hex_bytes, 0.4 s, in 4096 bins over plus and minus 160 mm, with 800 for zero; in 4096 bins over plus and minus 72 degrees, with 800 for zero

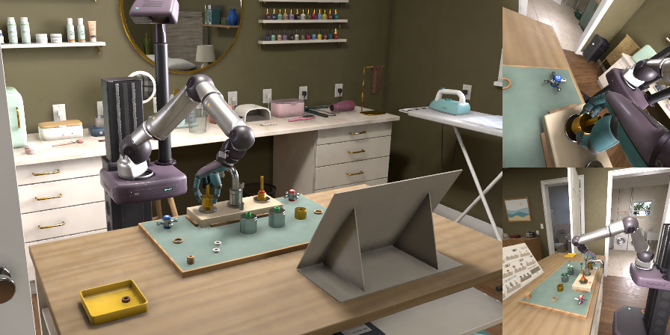R -136 586 1636, 0 100 0, -93 0 36, 29, tips 15 25 124, 25 68 125, 6 68 125, -10 40 62, -21 39 56. Base. Camera 674, 0 28 96, 100 -1 0

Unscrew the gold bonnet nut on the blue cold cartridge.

7FD8037F380D7FE2D1DA78008008007F47EC7EF8008008008017FD7DD7F97FF7EB800800800
